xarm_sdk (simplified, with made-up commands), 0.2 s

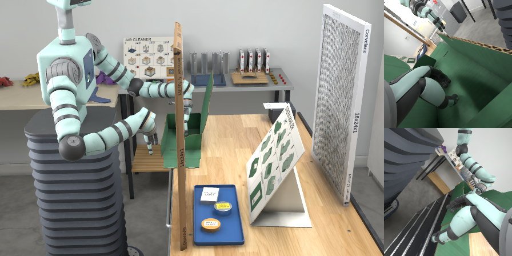R 330 -196 1010, 10 9 -99, 10 99 10, 63, tips 13 1 105, 18 77 105, 3 77 105. L 462 44 964, 7 -2 -100, 3 100 -1, 31, tips 14 -24 103, 17 -68 104, 3 -65 104. Base. Camera 481 -1935 1821, 1 92 -39, 100 -1 -2
right.set_servo_cartesian([330.2, -196.1, 1010.0, 174.2, 5.1, 173.6])
right.set_gripper_position(667)
right.move_thumb(12.5, 1.2, 104.7)
right.move_index(17.7, 77.0, 105.2)
right.move_middle(3.1, 77.2, 105.5)
left.set_servo_cartesian([461.5, 44.1, 964.2, -179.2, 4.1, 178.1])
left.set_gripper_position(323)
left.move_thumb(13.6, -23.6, 102.6)
left.move_index(17.3, -68.5, 104.5)
left.move_middle(3.2, -65.2, 104.4)
base.move(0.0, 0.0, 0.0)

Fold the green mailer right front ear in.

right.set_servo_cartesian([349.9, -200.4, 996.5, 174.4, 5.0, 173.6])
right.set_gripper_position(669)
right.move_thumb(13.0, 1.0, 104.0)
right.move_index(17.7, 77.2, 105.2)
right.move_middle(3.2, 77.4, 105.5)
left.set_servo_cartesian([462.4, 48.5, 955.0, -180.1, 4.1, 178.1])
left.set_gripper_position(472)
left.move_thumb(12.5, -8.3, 104.6)
left.move_index(17.8, -68.6, 105.5)
left.move_middle(3.2, -68.9, 105.4)
base.move(0.1, 0.1, 0.0)
